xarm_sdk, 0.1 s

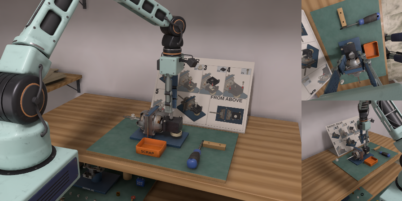R 532 -229 154, -1 -1 -100, -100 7 0, 44. Base. Camera -453 -464 533, 90 29 -34, 30 -95 0
arm.set_servo_cartesian([531.7, -229.4, 154.3, 179.7, -0.5, -94.2])
arm.set_gripper_position(271)
base.move(0.0, 0.0, 0.0)

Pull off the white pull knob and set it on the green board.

arm.set_servo_cartesian([530.9, -229.1, 147.8, 179.8, -0.5, -94.1])
base.move(-0.1, 0.1, 0.0)
